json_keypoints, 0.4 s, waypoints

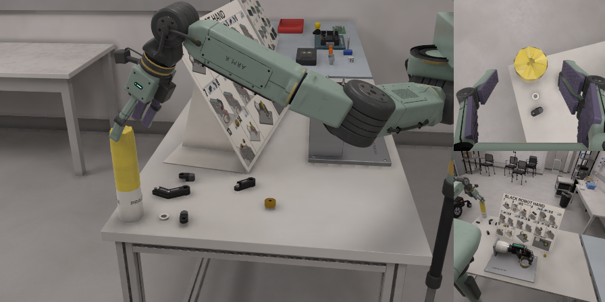R 868 250 224, 49 -13 -87, -25 -97 0, 84. Base. Camera 512 1155 609, 15 -89 -43, -99 -16 -2
{"arm": {"points": [809.4, 265.5, 327.6, 880.9, 300.8, 223.9, 854.4, 199.9, 223.8]}, "base": [0.0, 0.0, 0.000]}

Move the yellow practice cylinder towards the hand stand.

{"arm": {"points": [837.3, 256.1, 280.4, 909.0, 291.3, 176.8, 882.5, 190.4, 176.7]}, "base": [-0.1, -0.1, 0.000]}
